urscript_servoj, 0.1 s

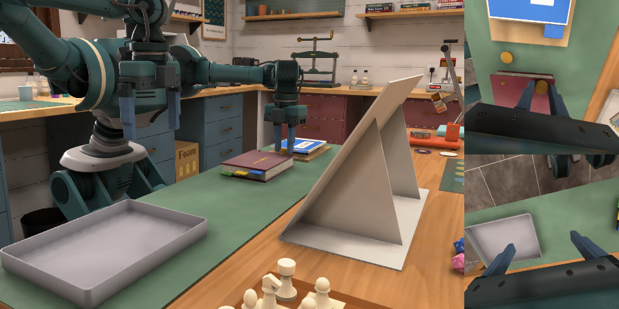R joints -22 126 26 109 121 -80 31, 402 -338 169, 0 0 -100, 0 100 0, 110. L joints 87 30 -84 94 87 -94 -35, 478 110 54, 0 0 -100, 99 -16 0, 29. Torso joints 258. Base. Camera 890 -880 291, -49 84 -23, 86 51 1
servoj([-0.3877, 2.1957, 0.4555, 1.8947, 2.1172, -1.3881, 0.5368]) # right
rq_move(0) # right
servoj([1.5174, 0.5312, -1.4700, 1.6480, 1.5267, -1.6470, -0.6191]) # left
rq_move(188) # left
set_torso([0.258])
set_base([0.000, 0.000, 0.0000])

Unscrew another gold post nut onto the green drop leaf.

servoj([-0.3921, 2.1947, 0.4533, 1.8979, 2.1130, -1.3818, 0.5386]) # right
servoj([1.5207, 0.5311, -1.4826, 1.6521, 1.5221, -1.6377, -1.1294]) # left
set_torso([0.260])
set_base([0.000, 0.000, 0.0001])
